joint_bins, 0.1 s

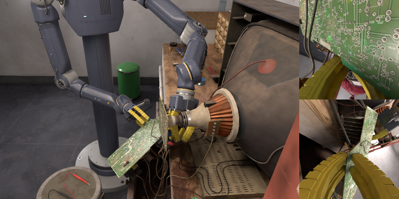R joints 1 -1 -43 79 -100 -45 -121, 547 55 7, 99 13 10, -4 -42 90, 3. L joints 66 19 -75 64 -129 58 -158, 808 45 118, 43 -40 -81, 19 92 -35, 6. Camera 1323 -325 685, -75 38 -54, 45 89 0

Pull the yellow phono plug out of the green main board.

128 128 128 128 128 128 128 0 128 127 128 126 129 128 127 0
